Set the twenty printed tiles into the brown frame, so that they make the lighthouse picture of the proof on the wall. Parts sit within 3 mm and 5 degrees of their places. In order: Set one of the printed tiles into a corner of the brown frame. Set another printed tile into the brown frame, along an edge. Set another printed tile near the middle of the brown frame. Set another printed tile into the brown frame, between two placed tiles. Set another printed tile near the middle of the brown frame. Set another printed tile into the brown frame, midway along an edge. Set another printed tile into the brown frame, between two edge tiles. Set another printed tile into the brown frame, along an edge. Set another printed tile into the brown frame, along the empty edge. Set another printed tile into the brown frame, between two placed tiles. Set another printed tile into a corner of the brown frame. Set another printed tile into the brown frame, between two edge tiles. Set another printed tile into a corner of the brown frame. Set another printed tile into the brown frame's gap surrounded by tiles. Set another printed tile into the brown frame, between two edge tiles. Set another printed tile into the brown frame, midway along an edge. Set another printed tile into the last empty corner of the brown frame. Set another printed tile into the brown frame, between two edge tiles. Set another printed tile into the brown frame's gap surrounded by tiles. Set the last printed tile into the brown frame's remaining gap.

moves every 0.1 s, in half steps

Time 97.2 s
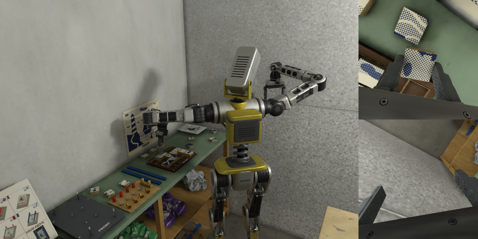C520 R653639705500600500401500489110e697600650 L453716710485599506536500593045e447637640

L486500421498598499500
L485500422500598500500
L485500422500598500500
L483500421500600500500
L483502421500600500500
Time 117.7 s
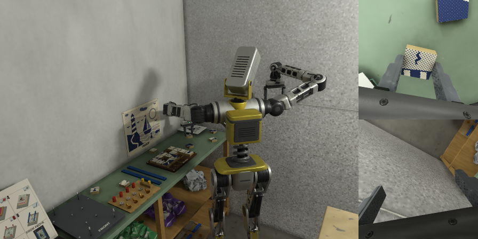C520 R653639705500600500401500489110e697600650 L505715744500600500408500461045e476640683

L441498400498414499500
L437500392500408500500
L435500391500406500500
L436500390498404499500
L436500390498404499500
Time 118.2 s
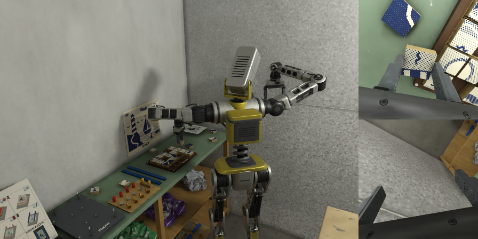C520 R653639705500600500401500489110e697600650 L488715714500600501470501405045e454636658

L435500391497406500500
L435502391497406500500
L435502391498406499500
L435500391500406500500
L439500399500412500500
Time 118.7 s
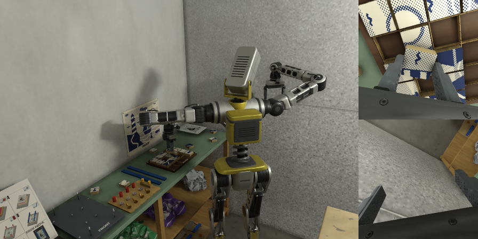C520 R653639705500600500401500489110e697600650 L472715687500600501547500412045e445633626

L446504410498420499500
L460508434497442500500
L475510458499464502500e506494459
L486508482500482500500e502500481
L495504494500494500500e499502494
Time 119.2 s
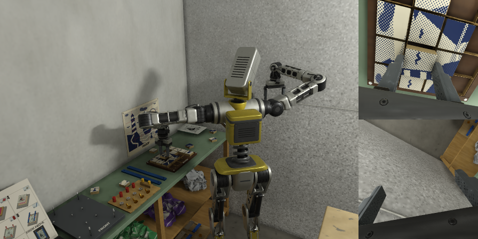C520 R653639705500600500401500489110e697600650 L463717671500600500583500444045e447630609

Le499500502
hold
hold
hold
L500508500
L500516500498500499500
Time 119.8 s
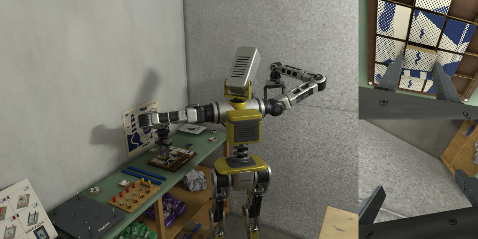C520 R653639705500600500401500489110e697600650 L463717672500600500583500444045e447630609

L500520500
L500520500
L500516500501500498500
L500510500501500498511
hold
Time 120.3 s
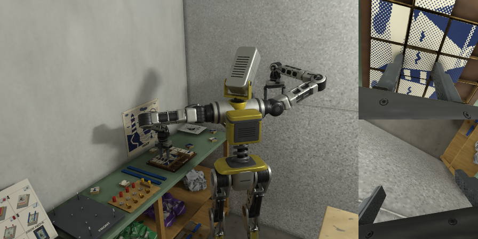C520 R653639705500600500401500489110e697600650 L463722671501600500583499444056e446630612

L500502500
hold
hold
L500496500
L500488500
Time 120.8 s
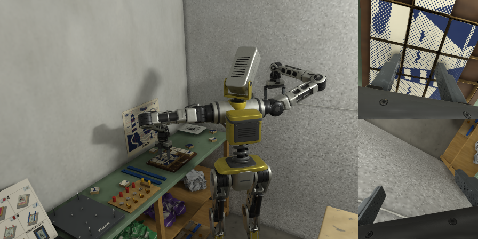C520 R653639705500600500401500489110e697600650 L463722671501600500583499444056e446630611

L495476496500496500500
L490470487500490500500
L473478469500478500500e510494452
L454488449500464500500e517492432
L435496427500450500500
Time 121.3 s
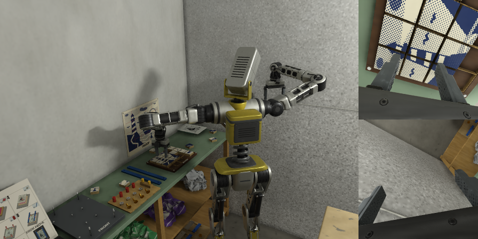C520 R653639705500600500401500489110e697600650 L458716667501600500589499454056e449628601

L425500414500440500500
L420502407499436502500
L417500408499436502500e535488436
L417500408500436500500e536496441
L419500409500436500500e530498455
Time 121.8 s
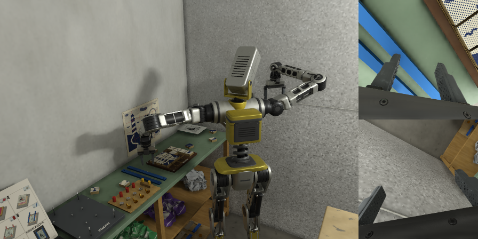C520 R653639705500600500401500489110e697600650 L435716640501600501599499516056e458625582

L419500409499436502500e525502464
L419500409499436502500
L419502409499436502500
L419504412499438502500
L432506421500446500500e497518500
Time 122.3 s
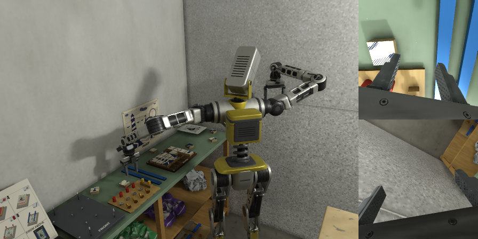C520 R653639705500600500401500489110e697600650 L413717616500600500572500570056e462626576

L445508437500456500500e499518502
L465508460499472502500e492514507
L482504484499488502500e498508503
L494502495499496502500
hold
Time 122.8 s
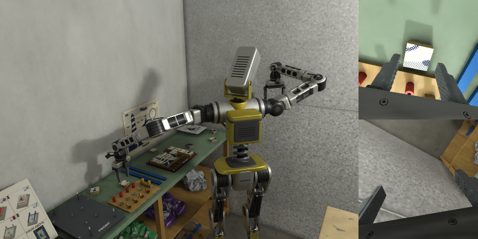C520 R653639705500600500401500489110e697600650 L405718606500600500554500584056e462629577

hold
hold
L500510500
L500520500
L500526500
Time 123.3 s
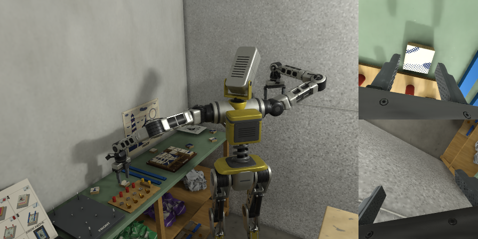C520 R653639705500600500401500489110e697600650 L405720606500600500554500584056e461630578

L503526500
L500520500
L500512500
L500506500
hold
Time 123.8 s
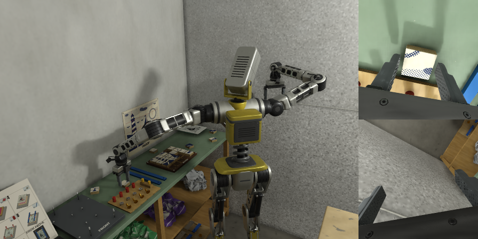C520 R653639705500600500401500489110e697600650 L405725606500600500554500584056e460632579

hold
L500500500500500500479
hold
hold
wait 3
L500490500
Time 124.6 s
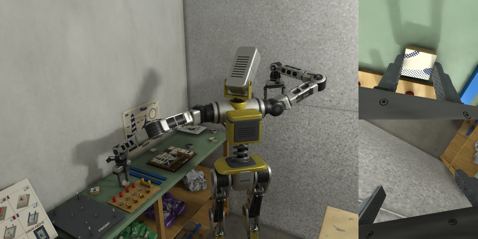C520 R653639705500600500401500489110e697600650 L405725606500600500554500584045e460632579

L502478501
L502462507500504500500
L503452515501512498500
L512462540501532498500e502490497
L521480564498554499500
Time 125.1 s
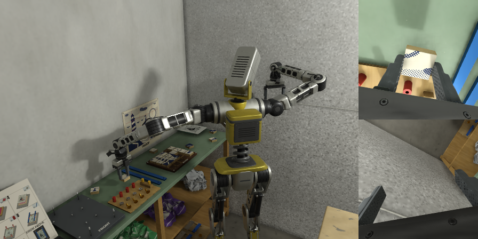C520 R653639705500600500401500489110e697600650 L406716610500600501563500577045e462627577

L531494587500574500500
L540500602500586500500
L545500608500592500500e477506533
L547500605500594500500
L550500605501594498500
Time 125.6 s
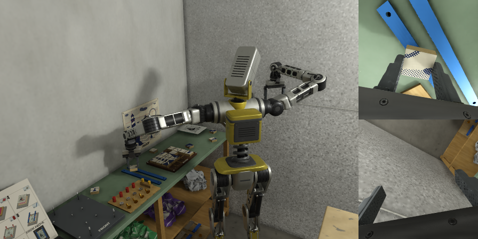C520 R653639705500600500401500489110e697600650 L416715634500600500598500517045e456627585

L555500601501592498500
L559500600500592500500e475508552
L562500596500594500500e475516554
L565500596501594498500
L567500593501594498500
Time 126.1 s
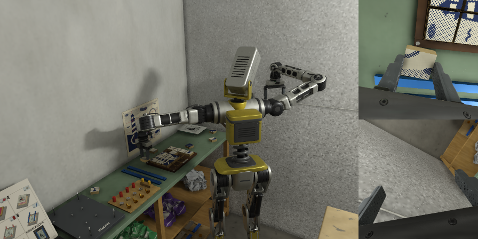C520 R653639705500600500401500489110e697600650 L433715664500600500569500428045e449629600

L572500589500594500500
L575498589502592501500
L578500586500592500500
L580500583500592500500
L578502576501588498500
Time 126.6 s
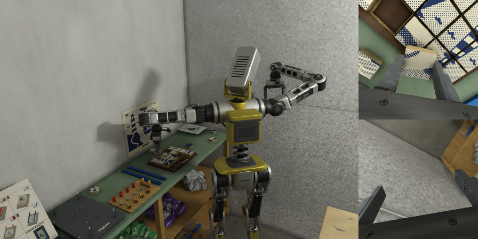C520 R653639705500600500401500489110e697600650 L454715688500600500488500401045e445632622

L572502567501578498500
L554506547500558500500
L536510528500536500500e504498544
L517508514501518498500e504498524
L503504505
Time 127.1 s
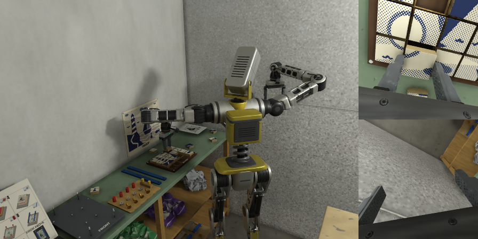C520 R653639705500600500401500489110e697600650 L466716699500600500445500417045e446633636

L498504499500500500500
hold
hold
L501506498
L501514498
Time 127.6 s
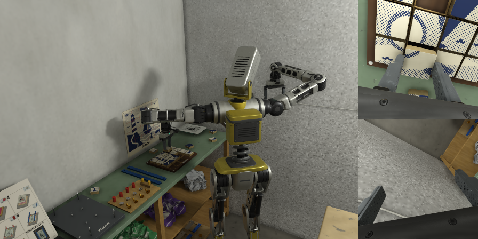C520 R653639705500600500401500489110e697600650 L467718699500600500444500417045e446634636

L501520498
L500520500
L500516500
L500510500500502500511
hold
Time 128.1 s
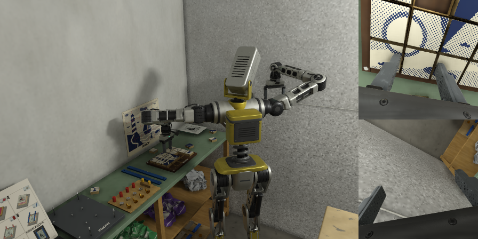C520 R653639705500600500401500489110e697600650 L467722699500600500443500418056e447635637

hold
L500496500
L500488500
L496476502502498501500
L486470505
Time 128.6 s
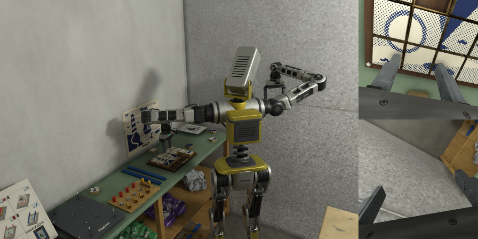C520 R653639705500600500401500489110e697600650 L466718699500600501444500417056e446634636

L466476514503496505500
L443488524504494508500
L424498532507492511500
L413504536507490513500
L419506533507492513500
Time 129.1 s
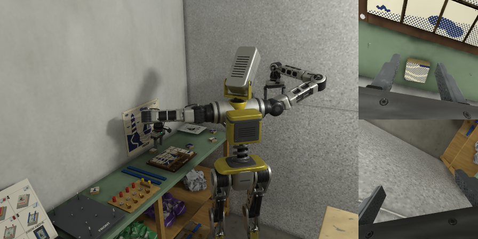C520 R653639705500600500401500489110e697600650 L448717707491599505450500414056e447634637

L435508528505494509500
L458506518505496506500
L480502510502498504500
L492500504
hold
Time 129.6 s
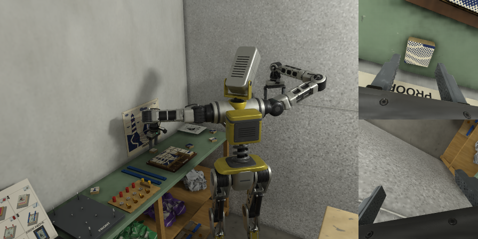C520 R653639705500600500401500489110e697600650 L440718710487599507452500412056e447635640

hold
L500512500
L500524500
L501532498
L502532501
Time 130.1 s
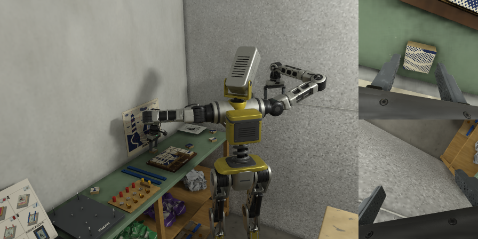C520 R653639705500600500401500489110e697600650 L440723710487599507452500412056e448636641

L500524500
L500514500502498501479
L500508500
L500504500500500500500
L500504500
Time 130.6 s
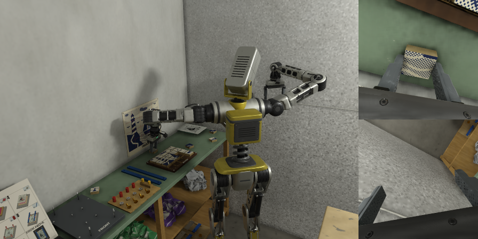C520 R653639705500600500401500489110e697600650 L440725710486599508452500412045e448637642

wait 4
L501494498
L501482498
L501462498500496500500
L508450493500486500500
L521460483500464500500e494480488
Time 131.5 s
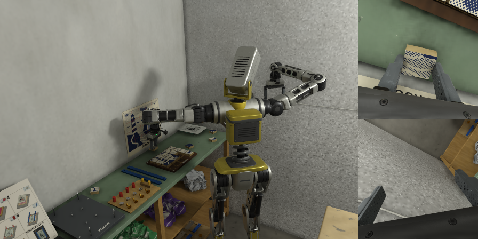C520 R653639705500600500401500489110e697600650 L440720710486599507455500411045e447635640

L534480473500442500500
L545494462500422500500
L554500453498408499500
L557500450498400499500
L557500450500396500500
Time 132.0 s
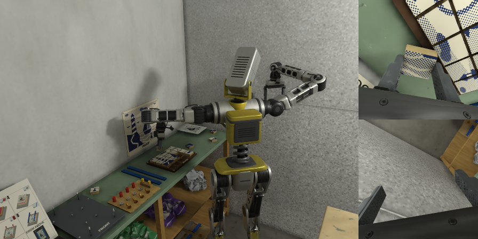C520 R653639705500600500401500489110e697600650 L453716699485599495528500404045e446634637

L558500452500396500500
L559502450500398500500
L559500450500396500500
L558500452501396498500
L558500452501398498500
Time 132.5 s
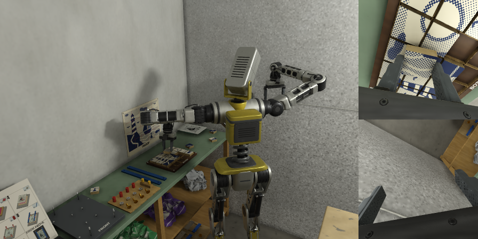C520 R653639705500600500401500489110e697600650 L469716686495599485595500469045e446634632

L558500452500398500500
L558500452498396499500
L558500452498398499500
L554502453500404500500
L548502459500414500500
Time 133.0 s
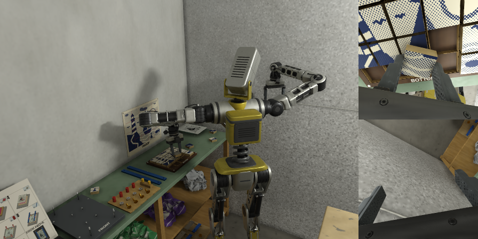C520 R653639705500600500401500489110e697600650 L483716674508599487586500551045e445633623

L536506470498436499500
L522508482498458499500
L512506491500478500500
L502504497
hold
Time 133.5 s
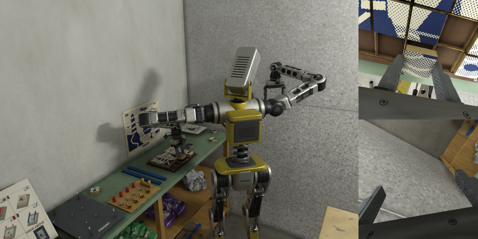C520 R653639705500600500401500489110e697600650 L490717668513599491556500583045e445632619

L500500500
hold
hold
L500508500
L500518500
L498524499498500499500
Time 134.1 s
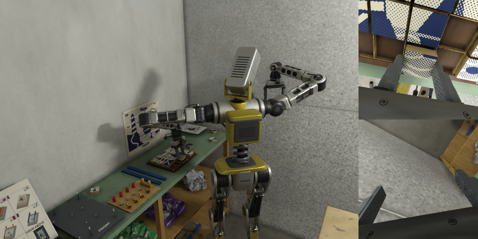C520 R653639705500600500401500489110e697600650 L490720668513599491556500583045e445633620

L498524499
L500518500
L500512500500500500511
hold
hold
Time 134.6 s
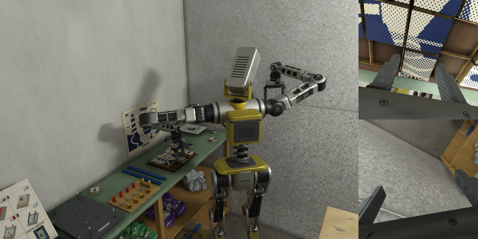C520 R653639705500600500401500489110e697600650 L490724668514599491556500583056e445634622

hold
L500498500
L500492500
L502484501
L502472507
L503464515502502501500
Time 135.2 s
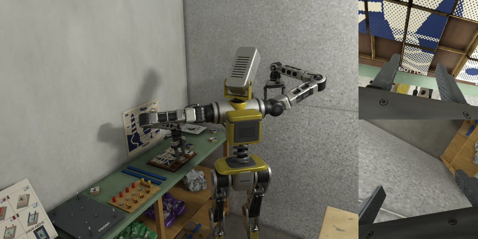C520 R653639705500600500401500489110e697600650 L491719669513599491556500583056e445633621

L512472537503506502500
L518486562503508505500e500506566
L524496587503512505500
L528498603505516506500
L533502607507516508500
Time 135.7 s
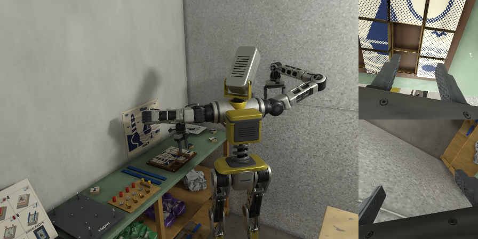C520 R653639705500600500401500489110e697600650 L497716690508599494565500576056e447635639

L534500610507516508500
L532502609507516508500e541506600
L530504607508514506500
L526508594506512505500
L522510573505510504500
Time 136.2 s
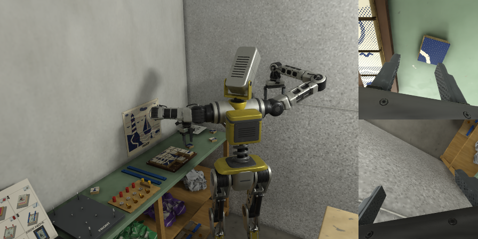C520 R653639705500600500401500489110e697600650 L504717715502600498574500567056e458638665

L513510545505508504500
L506506522
L502504507
hold
hold
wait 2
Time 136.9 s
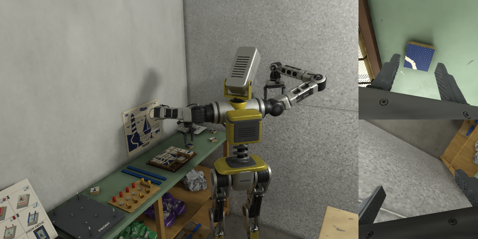C520 R653639705500600500401500489110e697600650 L506719722500600500576500565056e462640670

L500510500
L502522501
L503530500
L501530498
L500522500
